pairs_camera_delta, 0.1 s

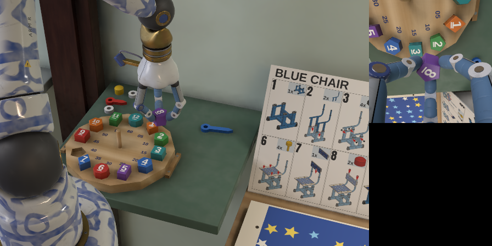R -55 -24 1345, 0 78 63, 81 -37 45, 28, tips 0 -21 146, 19 11 147, -20 11 146. Base. Camera 935, 0 -79 -62

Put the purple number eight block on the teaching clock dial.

position x=-59 y=+4 z=-4 rotation rx=-0.4 ry=-10.6 rz=-7.5 grip=-15 thumb thumb_x=+0 thumb_y=+5 thumb_z=-2 index index_x=-5 index_y=-4 index_z=-2 middle middle_x=+5 middle_y=-3 middle_z=-2 | base forward=+0 left=+0 turn_left=+0.0
